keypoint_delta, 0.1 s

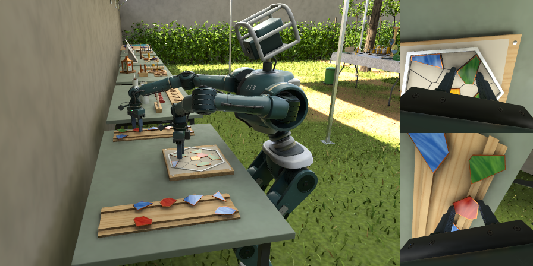R -361 572 1691, 0 100 1, -69 -1 72, 54. L -92 569 1312, 0 100 0, 9 0 100, 47. Base. Camera 1400, 0 34 94, 100 1 0

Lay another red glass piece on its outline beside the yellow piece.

R500500500493500507507501493 L500499500501501511499501489 B500500500
